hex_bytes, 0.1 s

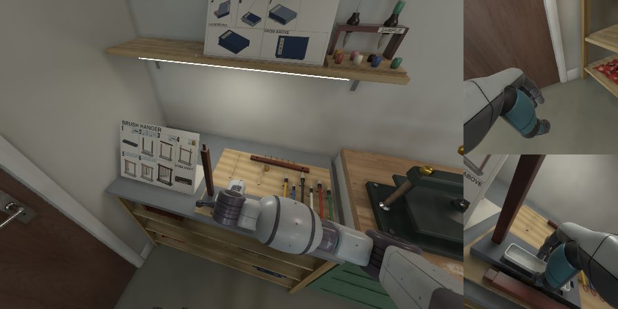R 14 663 397, 4 99 11, 28 -12 95, 31, tips 22 32 153, 30 83 155, 5 83 154. L -329 1172 74, -2 97 25, 97 7 -22, 40, tips 21 -27 153, 30 -88 154, 6 -88 155. Base. Camera 1537, 0 70 72, 100 0 0

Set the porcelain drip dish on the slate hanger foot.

7FE7F98197EF805802DD5800800800800800800800800800800800800800800800A94800800800800800800800800800800800800
